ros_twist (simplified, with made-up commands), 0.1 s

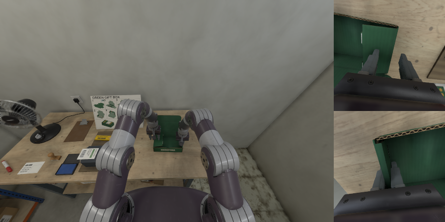R 497 -109 17, 0 0 -100, 1 100 0, 13. L 496 98 92, 0 -1 -100, 2 100 -1, 50. Base. Camera 25 1 818, 73 1 -69, 1 -100 0

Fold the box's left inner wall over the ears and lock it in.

right_twist: {linear: {x: 0.000, y: 0.000, z: 0.000}, angular: {x: 0.00, y: 0.00, z: 0.00}}
right_gripper: {position: 0.004}
left_twist: {linear: {x: -0.004, y: -0.011, z: -0.055}, angular: {x: 0.00, y: 0.02, z: 0.01}}
left_gripper: {position: 0.050}
cmd_vel: {linear: {x: 0.000, y: 0.000}, angular: {z: 0.00}}
